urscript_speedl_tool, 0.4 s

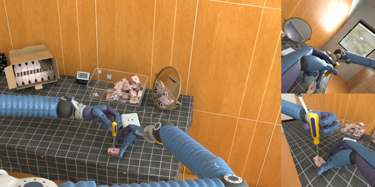R -45 1309 1239, -62 77 -17, -26 1 96, 37, tips 15 4 144, 15 78 142, 6 35 80, -9 31 70. L -68 1187 1237, 56 1 -83, -83 3 -56, 13, tips 17 -27 145, 24 -55 142, 7 -54 142, -9 -29 61. Camera 1936, 2 64 77, 100 -3 0

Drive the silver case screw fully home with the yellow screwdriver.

speedl(in_tool([0.000, -0.002, -0.001, 0.00, 0.00, 0.00]), a=5) # right
rq_move(174) # right
set_thumb([0.000, 0.000, 0.000]) # right
set_index([0.000, 0.000, 0.000]) # right
set_middle([0.000, 0.000, 0.000]) # right
set_ring([0.000, 0.000, 0.000]) # right
speedl(in_tool([-0.001, 0.010, 0.004, 0.94, -0.03, 0.01]), a=5) # left
rq_move(255) # left
set_thumb([0.000, 0.000, 0.000]) # left
set_index([0.000, 0.000, 0.000]) # left
set_middle([0.000, 0.000, 0.000]) # left
set_ring([0.000, 0.000, 0.000]) # left
